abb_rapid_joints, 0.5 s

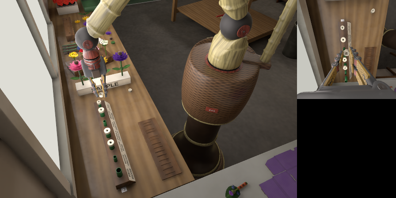R joints 57 23 33 80 -1 45 -95, 361 -520 1098, -2 0 -100, -62 79 1, 21. Torso joints 419. Base. Camera 936 -107 1772, -65 -21 -73, -30 95 0
MoveAbsJ [57.3,23.3,32.8,79.8,-0.9,44.5,-94.7], vmax, fine, tool0;
g_MoveTo 21.0;
Set_torso [419.1];
Set_base [0.0,0.0,0.0];

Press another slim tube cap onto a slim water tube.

MoveAbsJ [53.8,31.4,35.0,75.6,-0.5,37.9,-93.4], vmax, fine, tool0;
g_MoveTo 11.3;
Set_base [0.1,0.1,0.0];
